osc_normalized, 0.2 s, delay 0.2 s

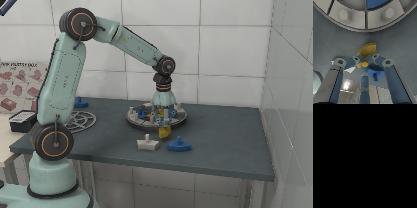R 292 -308 72, 0 0 -100, -14 -99 0, 10, tips 0 -13 146, 11 7 146, -12 6 146. Base. Camera -777 -526 600, 90 21 -37, 22 -98 -2

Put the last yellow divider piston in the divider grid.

[0.222, 0.116, 0.144, 0.008, -0.001, -0.071, 1.00, 0.000, 0.013, -0.012, -0.019, -0.012, -0.019, 0.029, -0.016, -0.020, 0.000, 0.000, 0.000]
